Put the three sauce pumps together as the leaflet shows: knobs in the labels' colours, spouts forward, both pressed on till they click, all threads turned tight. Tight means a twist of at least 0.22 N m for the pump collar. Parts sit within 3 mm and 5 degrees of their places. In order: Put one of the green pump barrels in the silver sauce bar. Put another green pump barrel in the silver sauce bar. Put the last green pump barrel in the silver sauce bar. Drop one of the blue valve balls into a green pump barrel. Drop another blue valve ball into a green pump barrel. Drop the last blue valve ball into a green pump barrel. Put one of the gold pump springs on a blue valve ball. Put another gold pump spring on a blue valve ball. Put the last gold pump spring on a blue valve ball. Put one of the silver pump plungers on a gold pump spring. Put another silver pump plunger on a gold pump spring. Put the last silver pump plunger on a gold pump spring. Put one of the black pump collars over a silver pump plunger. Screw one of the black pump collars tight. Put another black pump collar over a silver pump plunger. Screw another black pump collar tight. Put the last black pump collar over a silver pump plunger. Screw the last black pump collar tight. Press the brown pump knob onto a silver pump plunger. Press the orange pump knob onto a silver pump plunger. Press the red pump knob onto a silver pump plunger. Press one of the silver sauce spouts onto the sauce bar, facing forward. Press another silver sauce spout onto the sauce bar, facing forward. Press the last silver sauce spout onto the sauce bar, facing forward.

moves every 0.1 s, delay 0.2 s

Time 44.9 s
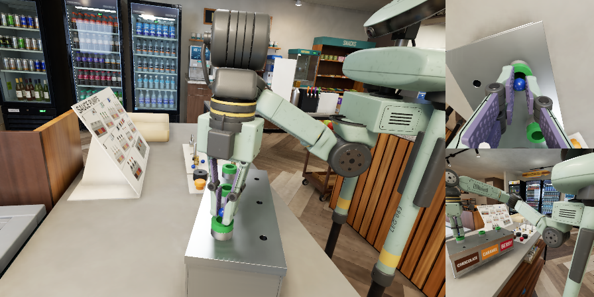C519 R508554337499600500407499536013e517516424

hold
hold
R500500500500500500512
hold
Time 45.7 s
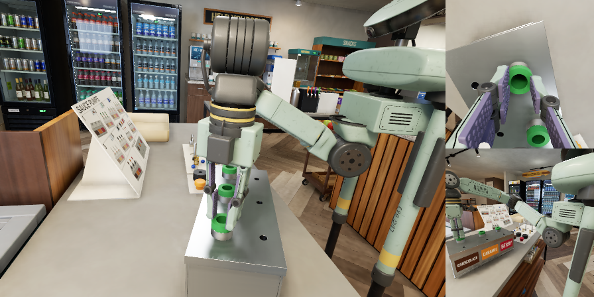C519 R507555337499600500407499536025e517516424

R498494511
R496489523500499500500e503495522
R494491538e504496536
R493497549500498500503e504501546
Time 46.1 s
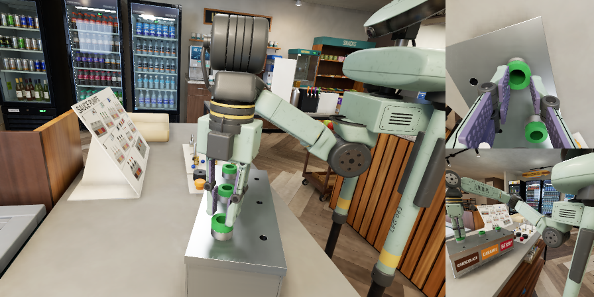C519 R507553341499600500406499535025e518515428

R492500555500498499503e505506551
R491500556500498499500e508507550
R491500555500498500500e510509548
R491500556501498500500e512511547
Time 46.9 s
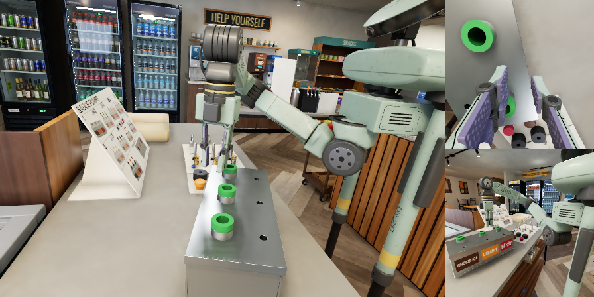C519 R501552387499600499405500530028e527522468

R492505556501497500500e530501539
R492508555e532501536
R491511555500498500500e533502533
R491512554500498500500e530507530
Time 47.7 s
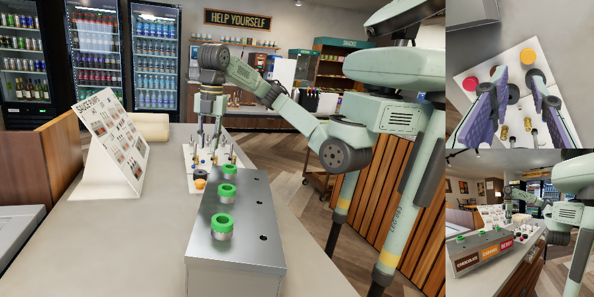C519 R495559433500600500403500524028e554525496

R492513555500498500500e529500515
R491513555500498500500e525505514
R492513554501498500500e518511512
R492512550501498500500e515511510
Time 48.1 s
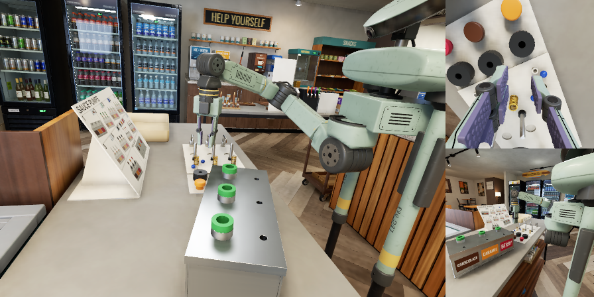C519 R492564457500600499402500521028e566527503

R494510541e514501506
R495507530e513492502
R497503516e508492500
hold
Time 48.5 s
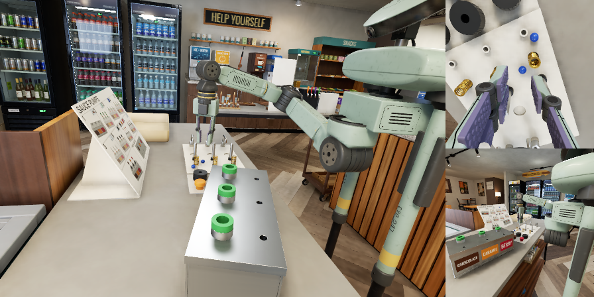C519 R489568474500600499402500519028e572529505

hold
hold
hold
R500510499
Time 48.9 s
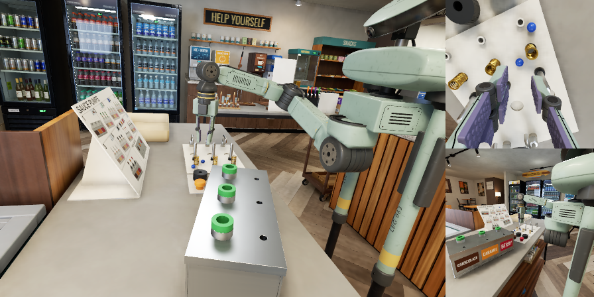C519 R489569476500600500402500519028e572528505

R500521499
R500531500e502514505
R500536500e502515505
R500534500e502516505
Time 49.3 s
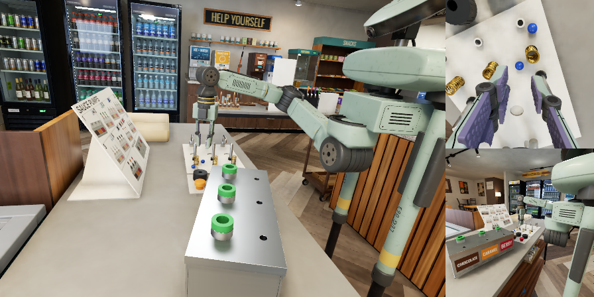C519 R489578475500600500402500519028e572532507

R500531500e503515505
R500521500
R500511500
R500504500
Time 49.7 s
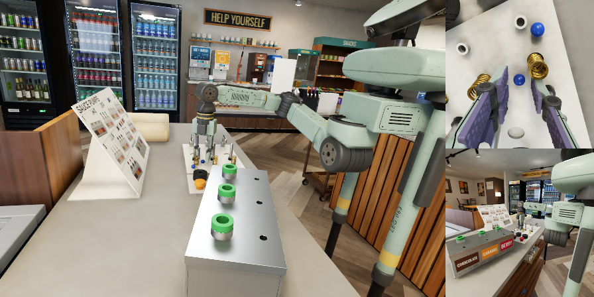C519 R489589475500600500402500519028e573537508

hold
hold
R500500500500500500481
hold
hold
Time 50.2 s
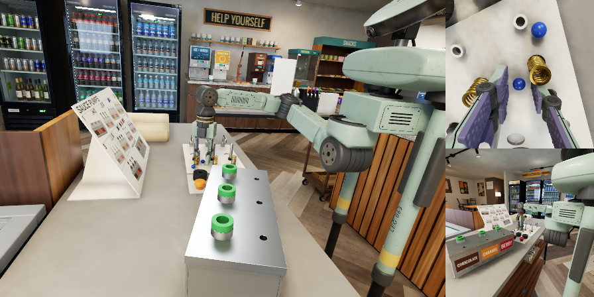C519 R489590475500600500402500519028e573538508

hold
hold
hold
hold
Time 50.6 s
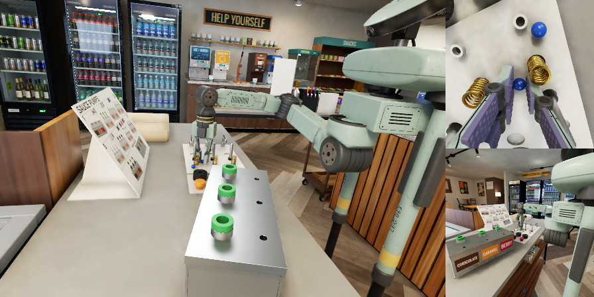C519 R489590475500600500402500519014e573538508

R500499500500500500494
hold
R500494500
R500488500
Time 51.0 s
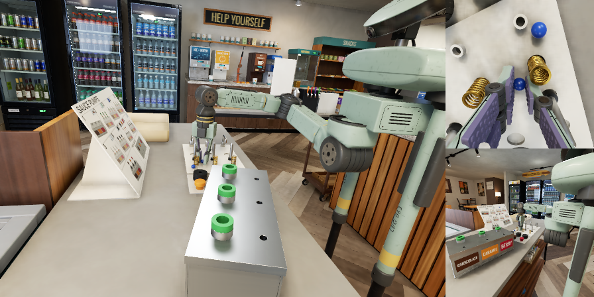C519 R489590475500600500402500519013e573538508

R500484500500500500504
R500485500
R500491500
hold
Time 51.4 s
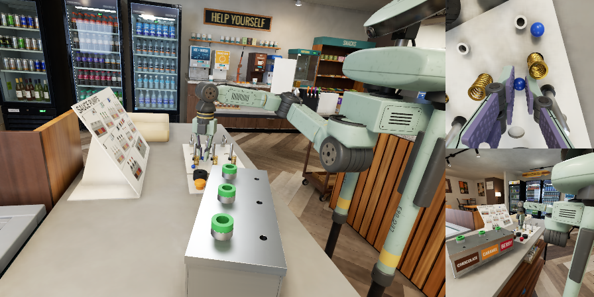C519 R489585475500600500402500519013e573536508

R500500500
hold
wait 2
R500486500e501491498
R500472499e501484496
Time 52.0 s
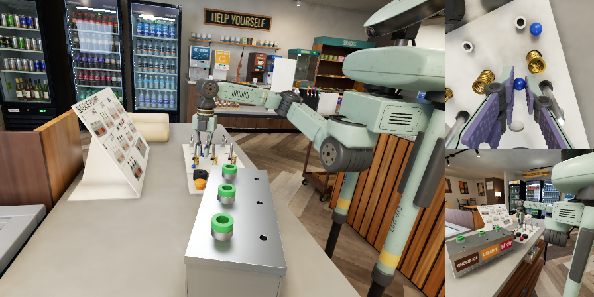C519 R489583475500600500402500519013e573535508

R501465494e499482494
R503467487500501500500e497482493
R506474472500504500500e495482492
R509482459500508500500e493483491
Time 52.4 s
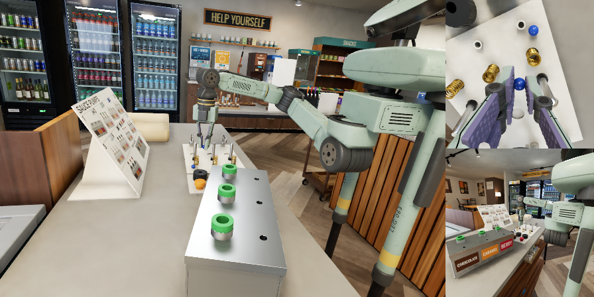C519 R490571473500600500402500520013e572528505

R510487450500511500500e490483489
R511488447500513500500e488481487
R511487446499514500500e487479485
R511487446499513499500e480488485
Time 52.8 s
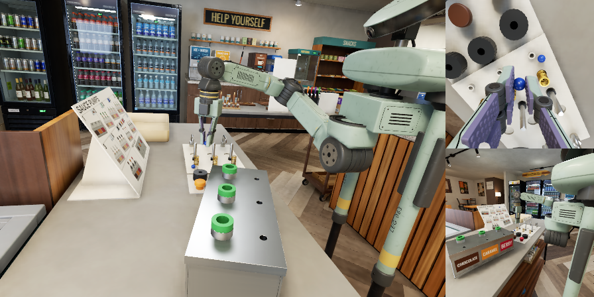C519 R493564453499600501406499534013e568520501

R511487445499513499500e475494484
R511488444499513500500e471498483
R511488446499514500500e471496480
R511487446499514500500e469497477
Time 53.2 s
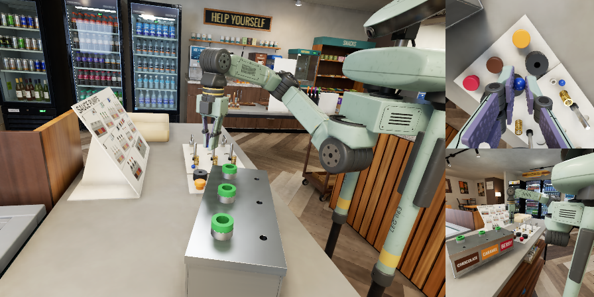C519 R498558430500600501414499551013e558516494

R511487446500514500500e469495473
R511488446500513500500e468495470
R512490445499514500500e467497467
R511493446499514500500e467502465
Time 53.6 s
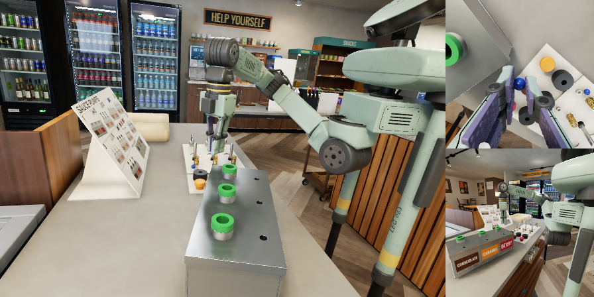C519 R502553407499600501426499567013e545514483

R511496445499514500500e470499461
R511498445499513500500e470501458
R511499446499513500500e474499457
R511500447499513500500e474504455
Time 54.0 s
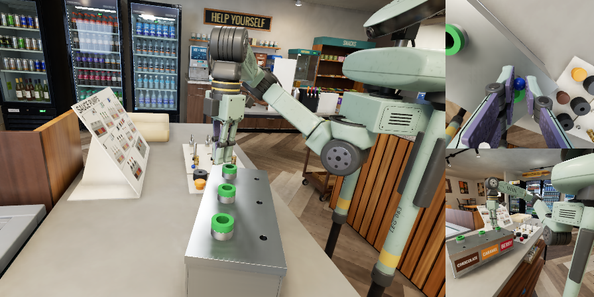C519 R506551384500600501441499581013e532513467

R509500457500509500500e482503462
R507501469500505500500e490500472
R503500484
hold
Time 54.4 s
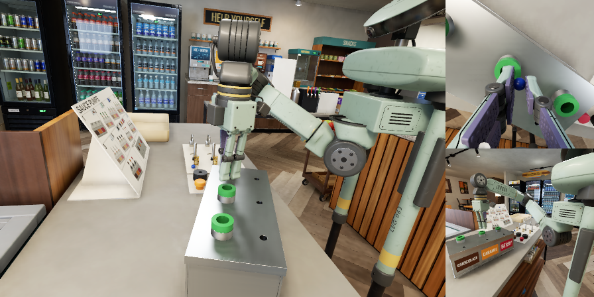C519 R510551365500600501452499588013e523514451

R500500500499500500500
hold
R500501500
R499505500
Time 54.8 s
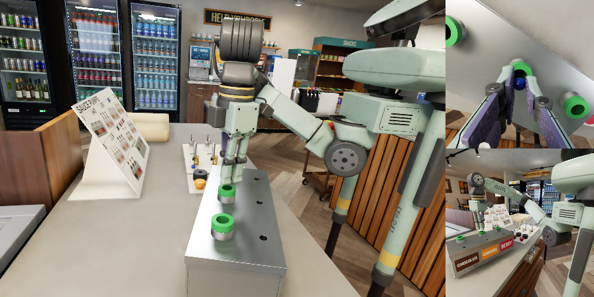C519 R510551364500600500453500588013e523514450

R499510500
R499510500
R500506500
R500503500
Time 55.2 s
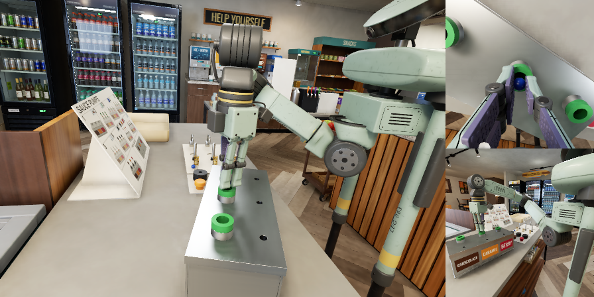C519 R509554364500600500453500588013e523515451

hold
hold
hold
R500500500500500500512
hold
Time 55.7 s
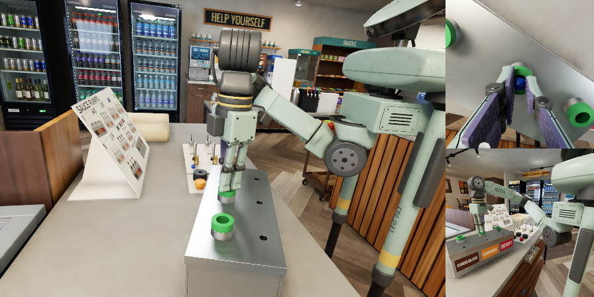C519 R509555364500600500453500588013e522516451

hold
hold
hold
hold
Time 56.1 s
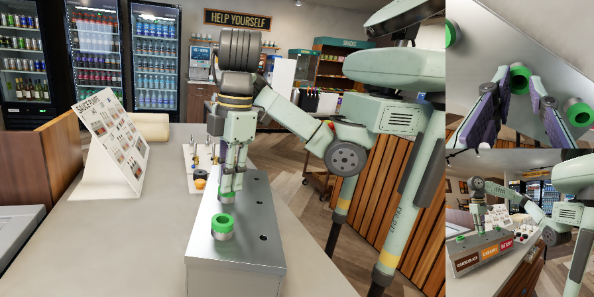C519 R509555364500600500453500588025e522516451

hold
hold
R497494510500502500500
R494489520500504500500
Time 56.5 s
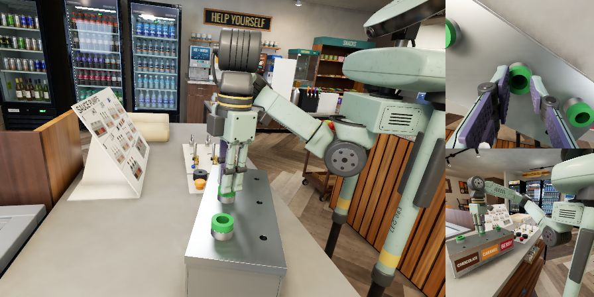C519 R509555364500600500453500588025e522516451

R490491531500509500500e512497526
R488497538500515500500e515498532
R487500542500518500500e517500535
R487500542500518500503e518501533
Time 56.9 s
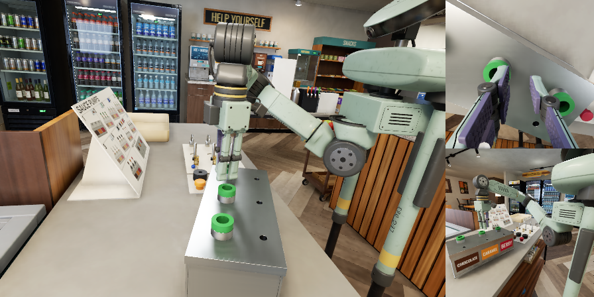C519 R506552376500600500464500593025e527515461

R487500542500518500500e519501531
R488500541500518500500
R487502542501519500500
R487505540501519500500
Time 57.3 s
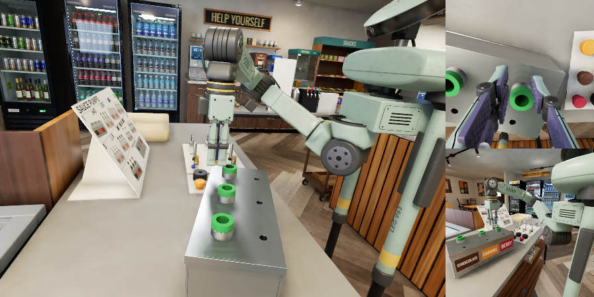C519 R501552394499600499491501600028e535516474

R487509541501519500500e520504524
R488513541500518500500e520505523
R487516541500518500500e520507523
R487517541500518500500e518508521
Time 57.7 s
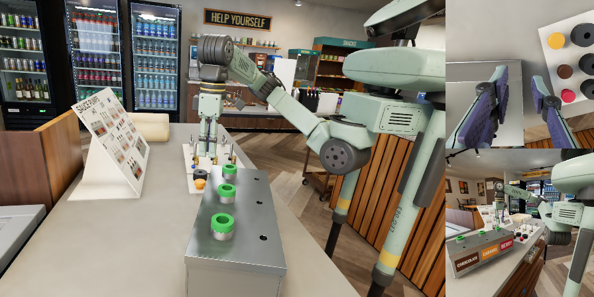C519 R496555411500600500518500598028e544518485

R487518541500519500500e518509520
R487519541500519500500e518509518
R488519540500518500500e516509515
R487519541501518500500e515509514
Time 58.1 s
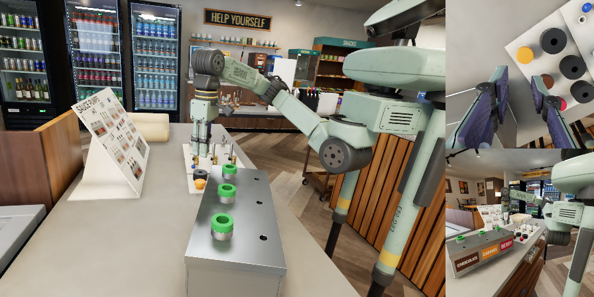C519 R491563429500600499544501590028e552522493

R487519542501518500500e515508513
R487519541500518500500e514508512
R487520542500518500500e513509511
R488519539501516501500e511509509
